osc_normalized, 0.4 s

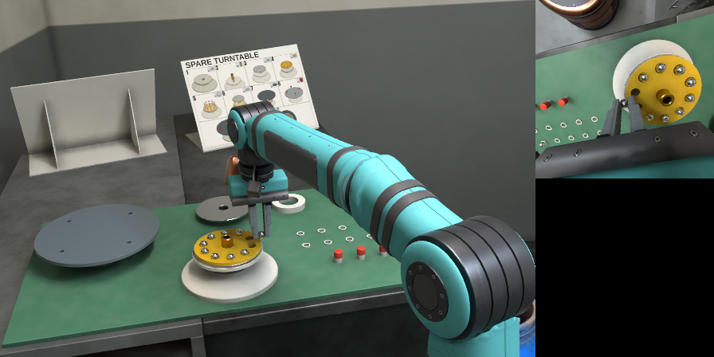R 702 64 108, 0 0 -100, 19 98 0, 14. Camera -316 416 701, 86 -31 -41, -37 -93 -5

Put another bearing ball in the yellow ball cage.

[-0.002, 0.077, -0.079, 0.000, 0.000, 0.000, 1.00]
